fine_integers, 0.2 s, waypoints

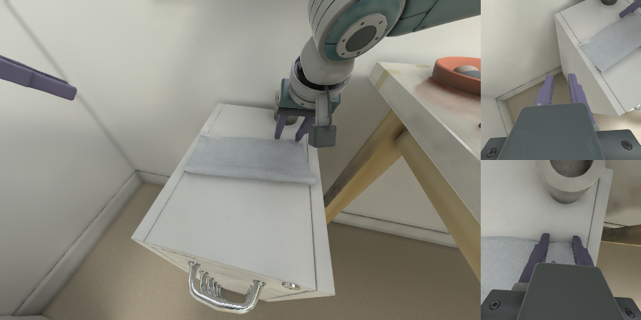R 348 -280 22, 31 -26 -91, -64 -76 0, 35. L 468 49 158, 25 -62 -74, -93 -37 0, 22. Head -32 48. Camera 167 -42 248, 57 -35 -74, -53 -85 0
34837,-28036,2178,27625,-10097,5931,3455,46781,4867,15843,21639,-14590,8286,2234,-5563,8366

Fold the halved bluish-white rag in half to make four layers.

34781,-28481,1726,27635,-9894,6126,3455,46819,4742,15778,21636,-14591,8286,2234,-5561,8364
